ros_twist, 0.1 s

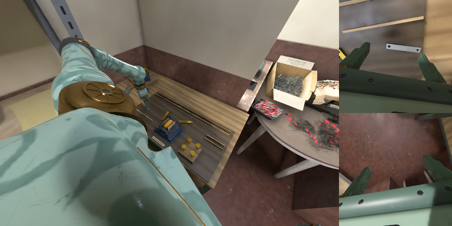R 370 -187 977, 0 -1 -100, 0 100 -1, 110. L 236 663 897, 2 -1 -100, 4 100 0, 102. Base. Head 60 48. Camera 85 69 1436, 34 58 -74, 86 -51 0

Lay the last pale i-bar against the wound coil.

right_twist: {linear: {x: 0.000, y: 0.000, z: 0.000}, angular: {x: 0.00, y: 0.00, z: 0.00}}
right_gripper: {position: 0.110}
left_twist: {linear: {x: -0.017, y: 0.061, z: -0.058}, angular: {x: 0.03, y: -0.04, z: 0.26}}
left_gripper: {position: 0.102}
cmd_vel: {linear: {x: 0.000, y: 0.000}, angular: {z: 0.00}}
head: {pan: 0.00, tilt: 0.00}
